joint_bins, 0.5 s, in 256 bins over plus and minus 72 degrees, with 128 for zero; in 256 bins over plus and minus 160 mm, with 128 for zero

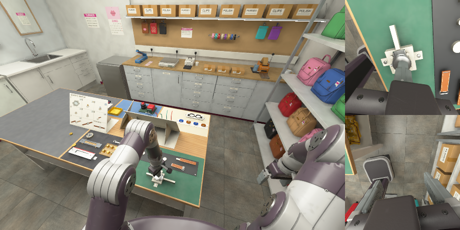R joints 43 16 20 106 0 37 -43, 324 -433 252, 0 0 -100, 0 -100 0, 94. L joints -10 43 33 93 0 12 64, 413 126 51, -1 0 -100, 81 -59 0, 0. Torso joints 838. Base. Camera 30 5 874, 77 6 -64, 7 -100 0

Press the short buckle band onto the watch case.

128 128 128 128 128 128 128 255 128 124 127 130 127 130 129 103 128 128 128 128
